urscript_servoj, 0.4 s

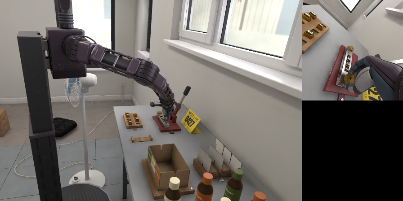R joints 77 49 -117 84 99 -17 -31, 527 -198 68, 10 -7 -99, 57 82 0, 21, tips 12 20 105, 20 54 105, 5 54 105, -8 36 47, -18 35 43. Torso joints 806. Base. Camera -94 -1102 612, 46 81 -37, 88 -47 6
servoj([1.3487, 0.8538, -2.0337, 1.4629, 1.7211, -0.2920, -0.5455])
rq_move(187)
set_thumb([0.012, 0.020, 0.105])
set_index([0.020, 0.054, 0.105])
set_middle([0.005, 0.054, 0.105])
set_ring([-0.008, 0.036, 0.047])
set_little([-0.018, 0.035, 0.043])
set_torso([0.806])
set_base([0.000, 0.000, 0.0000])

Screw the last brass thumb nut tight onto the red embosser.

servoj([1.3542, 0.8384, -2.0712, 1.4552, 1.6622, -0.2539, -0.4455])
rq_move(234)
set_thumb([0.013, 0.033, 0.102])
set_index([0.019, 0.049, 0.104])
set_middle([0.005, 0.047, 0.102])
set_ring([-0.008, 0.035, 0.047])
set_base([0.000, 0.000, 0.0002])
